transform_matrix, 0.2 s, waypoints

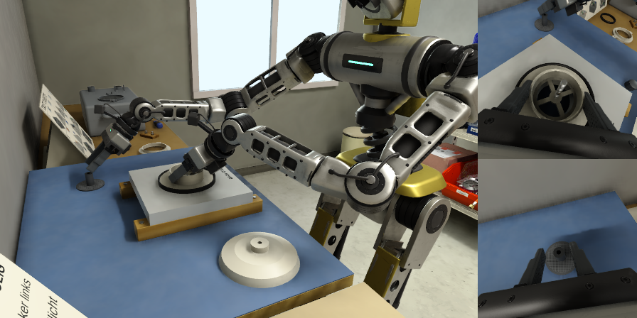R 678 -407 64, 74 -5 -67, -6 -100 0, 44. L 482 -180 89, 34 -67 -66, -89 -45 0, 84. Base. Camera 778 603 457, -46 -81 -37, -87 49 1
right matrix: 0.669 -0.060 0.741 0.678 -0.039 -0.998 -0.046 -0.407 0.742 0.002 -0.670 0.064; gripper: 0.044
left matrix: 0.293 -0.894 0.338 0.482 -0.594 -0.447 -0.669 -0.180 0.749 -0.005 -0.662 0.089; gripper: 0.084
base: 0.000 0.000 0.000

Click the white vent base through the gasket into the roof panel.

right matrix: 0.669 -0.060 0.741 0.679 -0.039 -0.998 -0.046 -0.407 0.742 0.002 -0.670 0.064
left matrix: 0.293 -0.894 0.339 0.482 -0.602 -0.448 -0.662 -0.180 0.743 -0.010 -0.669 0.073; gripper: 0.078
